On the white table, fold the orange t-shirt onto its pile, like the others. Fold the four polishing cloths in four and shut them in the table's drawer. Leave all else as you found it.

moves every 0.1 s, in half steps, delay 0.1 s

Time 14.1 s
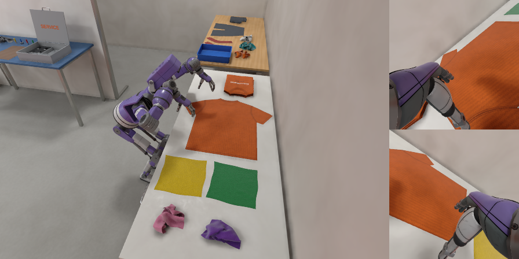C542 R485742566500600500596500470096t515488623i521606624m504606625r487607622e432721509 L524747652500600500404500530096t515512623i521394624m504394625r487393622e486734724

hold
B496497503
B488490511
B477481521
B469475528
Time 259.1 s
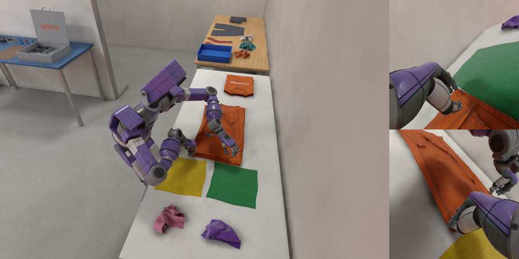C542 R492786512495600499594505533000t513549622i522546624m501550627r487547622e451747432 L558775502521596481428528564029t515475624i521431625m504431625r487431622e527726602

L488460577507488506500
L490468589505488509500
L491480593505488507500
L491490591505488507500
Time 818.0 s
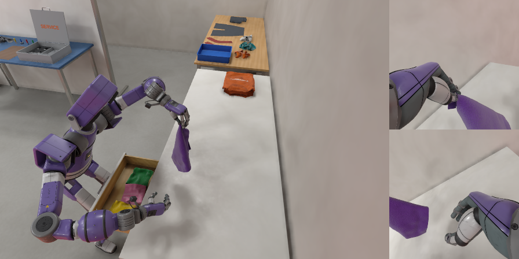C542 R460751407506538592596522484038t515520624i521573625m504574625r487574622e360724353 L485689469531594485416534541000t515457625i522449626m507447627r488453622e433683555

B498507502
R499500498
hold
hold
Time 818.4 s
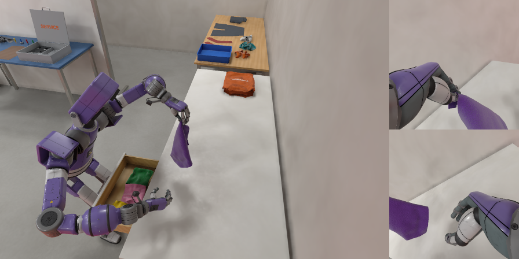C542 R460751411506537593596522485038t515520624i521573625m504574625r487574622e360724355 L485689472531594485415534541000t515457625i522449626m507447627r488453622e432683557

hold
hold
hold
hold
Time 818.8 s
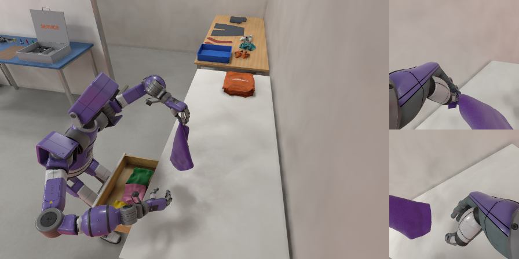C542 R460751410506537593596522485038t515520624i521573625m504574625r487574622e360724355 L485689472531594485415534541000t515457625i522449626m507447627r488453622e432683557

hold
hold
hold
hold
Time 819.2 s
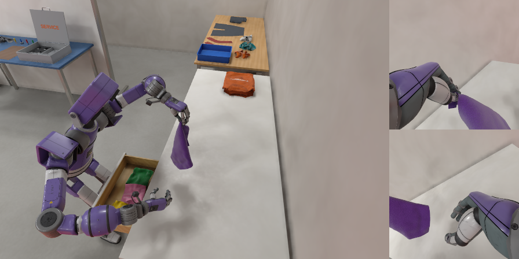C542 R460751410506537593596522485038t515520624i521573625m504574625r487574622e360724355 L485689472531594485415534541000t515457625i522449626m507447627r488453622e432683557

hold
hold
hold
hold
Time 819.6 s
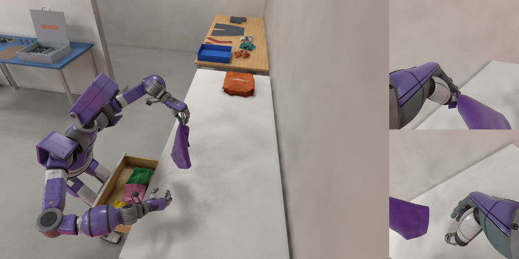C542 R460751410506537593596522485038t515520624i521573625m504574625r487574622e360724355 L485689472531594485415534541000t515457625i522449626m507447627r488453622e432683557

hold
hold
hold
hold
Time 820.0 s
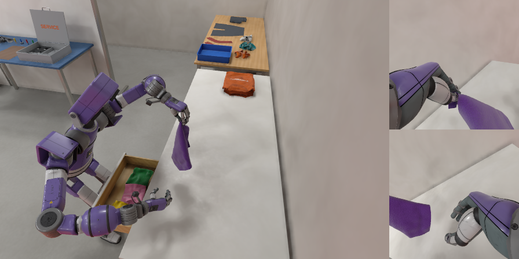C542 R460751410506537593596522485038t515520624i521573625m504574625r487574622e360724355 L485689472531594485415534541000t515457625i522449626m507447627r488453622e432683557

hold
hold
hold
hold
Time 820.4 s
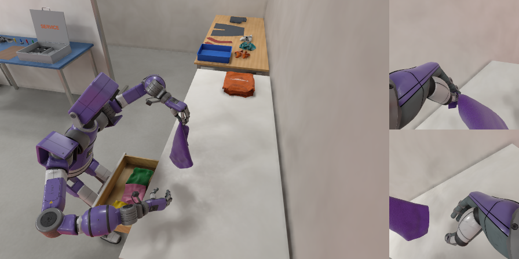C542 R460751410506537593596522485038t515520624i521573625m504574625r487574622e360724355 L485689472531594485415534541000t515457625i522449626m507447627r488453622e432683557

hold
hold
hold
hold
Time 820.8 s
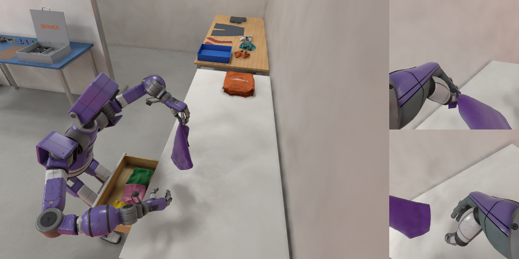C542 R460751410506537593596522485038t515520624i521573625m504574625r487574622e360724355 L485689472531594485415534541000t515457625i522449626m507447627r488453622e432683557

hold
hold
hold
hold
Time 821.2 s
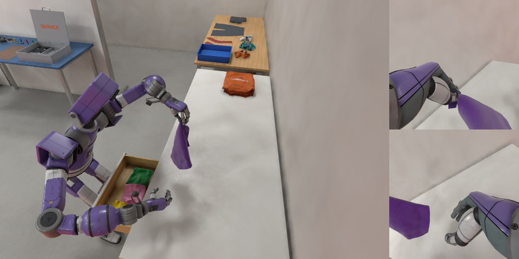C542 R460751410506537593596522485038t515520624i521573625m504574625r487574622e360724355 L485689472531594485415534541000t515457625i522449626m507447627r488453622e432683557

hold
L500500500500504500500
L500502500500508500500
L501502502500514500500
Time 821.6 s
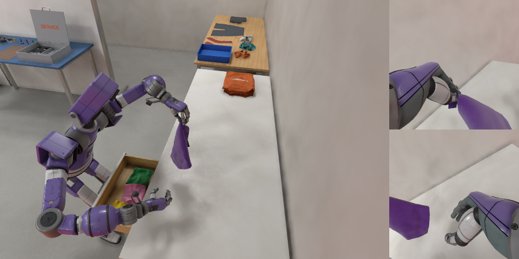C542 R460751410506537593596522485038t515520624i521573625m504574625r487574622e360724355 L485689472531594485416534542000t515457625i522449626m507447627r488453622e432683557

L501502502500518500500
L501502502500522500500
L501504502500524500500
L503504501500526500500
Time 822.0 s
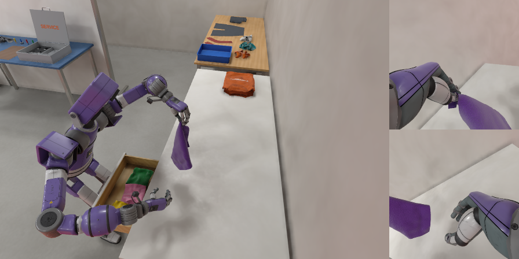C542 R460751410506537593596522485038t515520624i521573625m504574625r487574622e360724355 L485690472528594481423534554000t514457625i522450626m507447627r488453622e432686560

L503504501500526500500
L501504502498526501500
L501504502498526501500
L501504502500526500500
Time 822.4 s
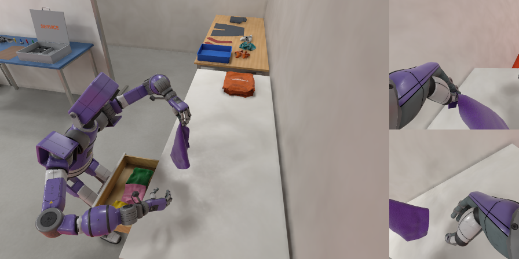C542 R460751410506537593596522485038t515520624i521573625m504574625r487574622e360724355 L485691472524594475435534567000t514457625i522450626m507447627r488453622e432690562

L502504499500526500500
L503504501500526500500
L501504502500528500500t506463480e505508496
L500504500500528500500
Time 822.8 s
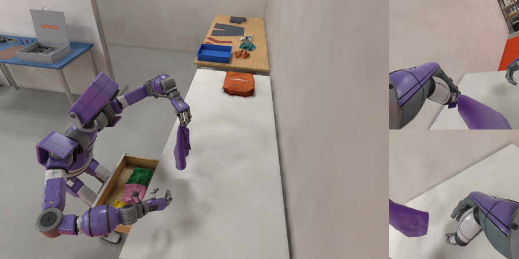C542 R460751410506537593596522485038t515520624i521573625m504574625r487574622e360724355 L485692472519594471449534579000t514457625i522450626m507447627r488453622e433693561

L502504499500526500500
L502504499500526500500
L500504500500526500500
L501504502500526500500
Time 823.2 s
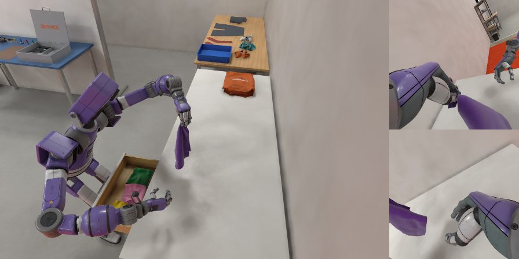C542 R460751410506537593596522485038t515520624i521573625m504574625r487574622e360724355 L485692472513594468466535587000t514457625i522450626m507446627r488453622e435695559

L503506501500526500500
L502504499500526500500
L502504499500526500500
L500504500500526500500
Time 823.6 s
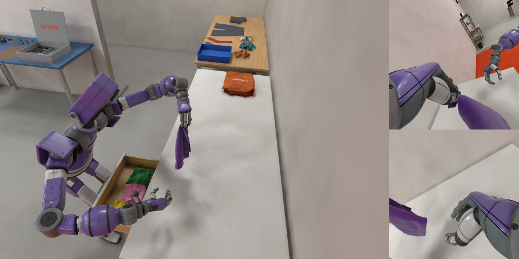C542 R460751410506537593596522485038t515520624i521573625m504574625r487574622e360724355 L485693472506594466484535592000t514457625i522450625m507446627r488453622e438697554

L500506500502526499500
L502504499502526499500
L502504499500526500500
L503504501500526500500
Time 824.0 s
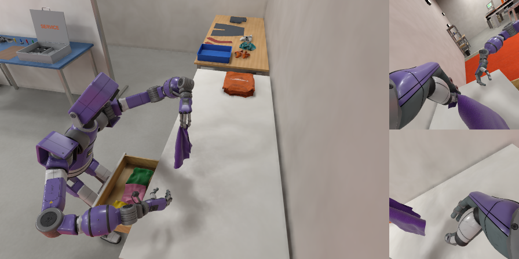C542 R460751410506537593596522485038t515520624i521573625m504574625r487574622e360724355 L485694472500594466502534594000t513457625i522450625m507446627r488453622e440697547

L503504501500526500500e508486465
L502504499500524500500
L500504500502520499500
L499504498503514501500
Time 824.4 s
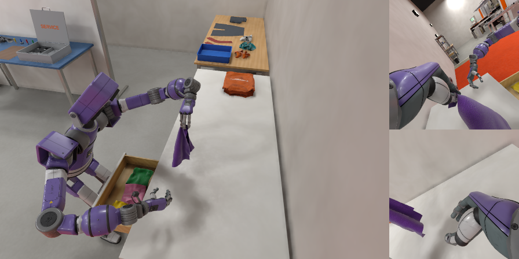C542 R460751410506537593596522485038t515520624i521573625m504574625r487574622e360724355 L486695472493594466519535592000t513457625i522450625m507446628r488453622e442695540

L500502500500510500500
L500500500500506500500
hold
hold
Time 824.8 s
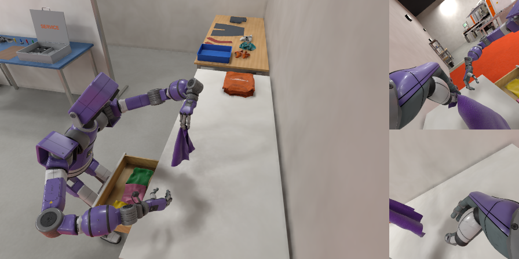C542 R460751410506537593596522485038t515520624i521573625m504574625r487574622e360724355 L485695472491594467525534590000t513457625i522451625m507446628r488453622e442694537

hold
hold
hold
hold
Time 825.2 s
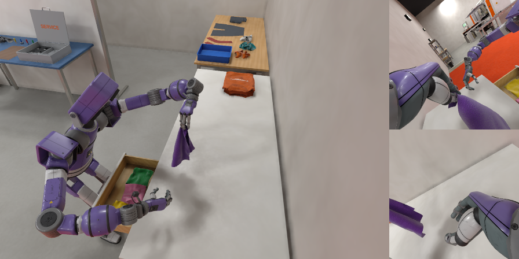C542 R460751410506537593596522485038t515520624i521573625m504574625r487574622e360724355 L485695472491594467525534591000t513457625i522451625m507446628r488453622e442694537

hold
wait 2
R508496504499500498500t500506500i500496500m500496500r500495500
R515492507500500496500
R526486514502498493500i500496500m500496500r500495500
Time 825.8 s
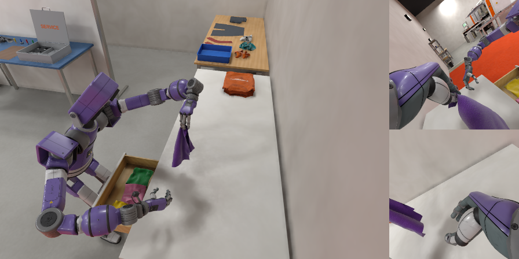C542 R461750411506538592596522485034t515523624i521572625m504572625r487572622e361724356 L485695472491594467525534591000t513457625i522451625m507446628r488453622e442694537

R533482520501498491500t500504500i500495500m500496500r500495500
R541478523500498489500t500503500m500496500
R544478526500498489500t500499500i500501500m500501500
R543480531500498487500t501508498i500496499m500498499
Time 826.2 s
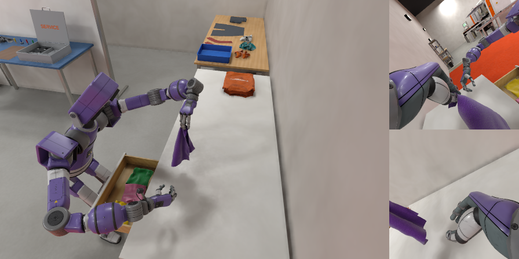C542 R469746415507536593598515487024t515528624i521566625m504567625r487566622e369726359 L485695472491594467525534591000t513457625i522451625m507446628r488453622e442694537

R542480534501498487500t500501500i500498500m500498500
R538482535501498487500t500507499i500496500m500498500
R537486536501498487500t501515496i500492498m500495499
R533488539502498489500t500498500i500501500m500499500
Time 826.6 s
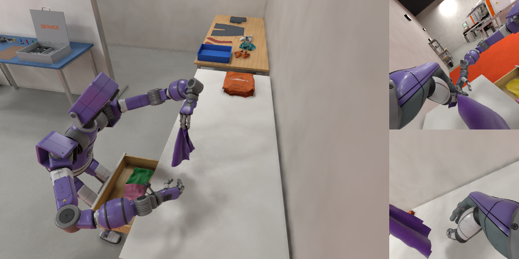C542 R477742422509535593599506489018t515532624i521564625m504566625r487565622e378728363 L485695472491594467525534591000t513457625i522451625m507446628r488453622e442694537

R530490540501498491500
R527492543500496494500t499490503
R525494544501496497500m500501501
R525496544502496499500e536496523
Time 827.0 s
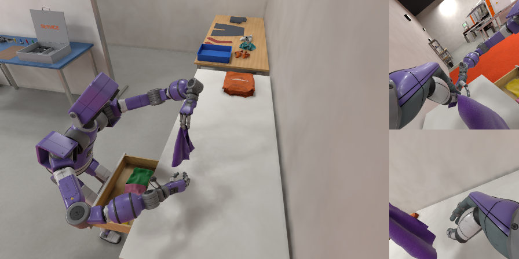C542 R484740431508534594600500492020t515530624i521565625m504565625r487565622e385730368 L485695472491594467525534591000t513457625i522451625m507446628r488453622e442694537

R525496546502496499500
R526496548502496499500
R525496550503496501500
R522496554
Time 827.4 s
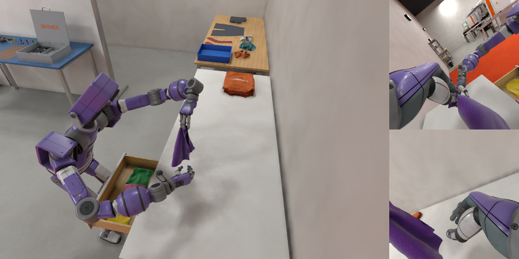C542 R489739441505532594600500495021t515529625i521565625m504565626r487565622e393729374 L485695472491594467525534591000t513457625i522451625m507446628r488453622e442694537

R519496553502498499500
R517498551502496499500
R515500546
R508500533500498500500
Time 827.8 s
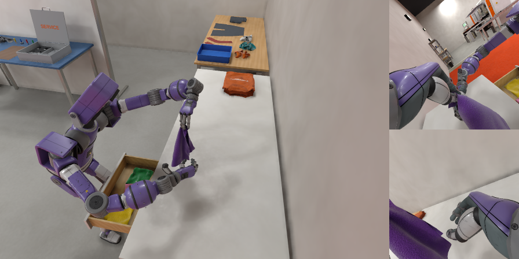C542 R493739453502531595600500498021t515529625i521565625m504565626r487565622e399729381 L485695472491594467525534591000t513457625i522451625m507446628r488453622e442694537

R505500524
R502500512
hold
hold
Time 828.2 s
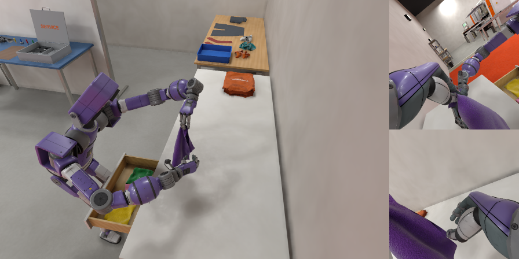C542 R494739457502531595600500498021t515529625i521565625m504565626r487565622e400729382 L485695472491594467525534591000t513457625i522451625m507446628r488453622e442694537

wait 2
R501500502
R500502506
R500504511
R501504515
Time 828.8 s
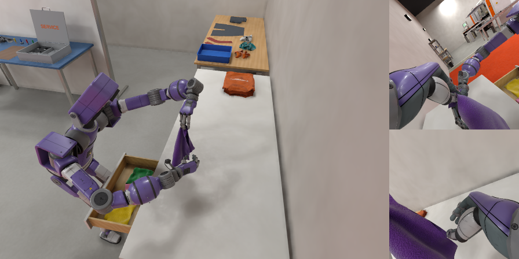C542 R494739458502531595600500498021t515529625i521565625m504565626r487565622e401729383 L485695472491594467525534591000t513457625i522451625m507446628r488453622e442694537

R502506516
R502506518
R501506519
R500506517
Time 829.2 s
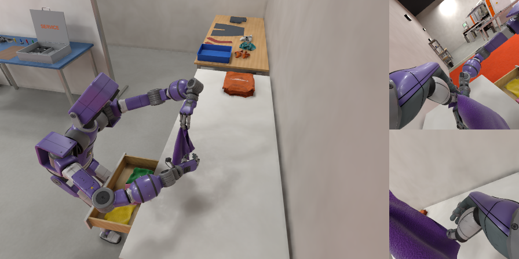C542 R495740462502531595600500498021t515529625i521565625m504565626r487565622e402730385 L485695472491594467525534591000t513457625i522451625m507446628r488453622e442694537

R500506517
R502506518
R502506518500498500500e508498510
R501506515e505498509
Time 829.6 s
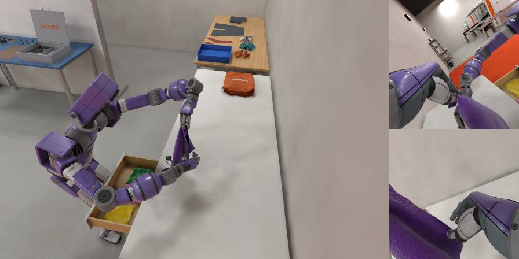C542 R495741466501531595600500499021t515529625i521565625m504565626r487565622e403730386 L485695472491594467525534591000t513457625i522451625m507446628r488453622e442694537

R502504510e504498505
R500502506
hold
hold
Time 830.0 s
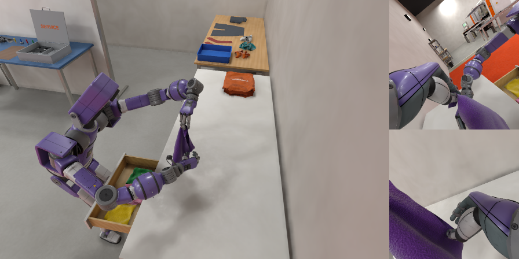C542 R495742467501531595600500499021t515529625i521565625m504565626r487565622e404730387 L485695472491594467525534591000t513457625i522451625m507446628r488453622e442694537

R500500500
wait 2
Rt500504500i500498501m500497500r500497500
Rt500506500i500496501m500495500r500495500
R501500502t500506500i500495500m500494500r500495500
Rt500505500i500493500m500494500r500495500
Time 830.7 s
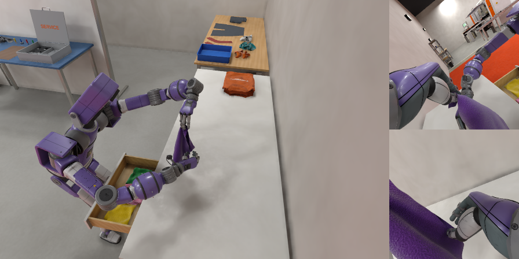C542 R495742467501531595600500499014t515533625i521563626m504562626r487562622e404730387 L485695472491594467525534591000t513457625i522451625m507446628r488453622e442694537

Rt500505500i500493500m500494500r500495500
Rt500505500i500494500m500494500r500495500
Rt500505500i500493500m500494500r500494500
Rt500505500i500493499m500494500r500494500
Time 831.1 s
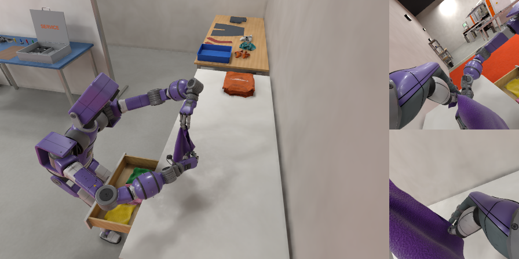C542 R495742467501531595600500499001t515539625i521555626m504555626r487556622e404730387 L485695472491594467525534591000t513457625i522451625m507446628r488453622e442694537

Rt500506499i500492498m500494499r500494500
Rt500507499m500494499r500494500
Rt501511496i499492497m500497498
Rt503525490i498485494m501494497
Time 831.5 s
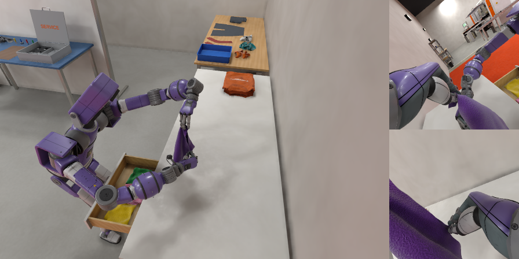C542 R495742467501531595600500499000t514538626i521550626m504549626r487549622e404730387 L485695472491594467525534591000t513457625i522451625m507446628r488453622e442694537

Rt506538481i497479490m501490494
Rt507540479i497478489m501489494
hold
R502502499
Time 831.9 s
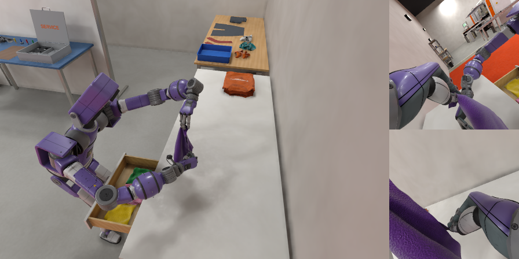C542 R495742467501531595600500499000t513544624i521546624m504549626r487547622e404730387 L485695472491594467525534591000t513457625i522451625m507446628r488453622e442694537

hold
R501502502
hold
hold
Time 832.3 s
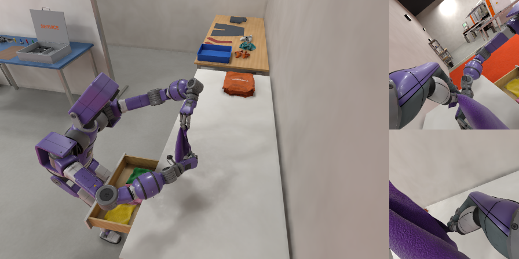C542 R495742468501531595600500499000t514543624i522547624m507549626r487547622e404730388 L485695472491594467525534591000t513457625i522451625m507446628r488453622e442694537

hold
R503502501
hold
hold
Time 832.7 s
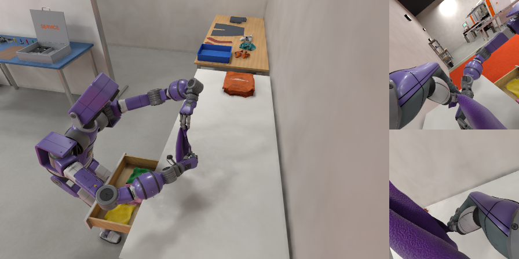C542 R495743468501531595600500499000t514543624i522547625m507549626r487547622e404730388 L485695472491594467525534591000t513457625i522451625m507446628r488453622e442694537

hold
hold
hold
hold
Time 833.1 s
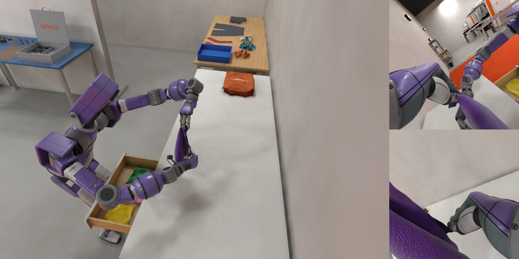C542 R495743468501531595600500499000t514543624i522547625m507549626r487547622e404730388 L485695472491594467525534591000t513457625i522451625m507446628r488453622e442694537

hold
hold
hold
hold
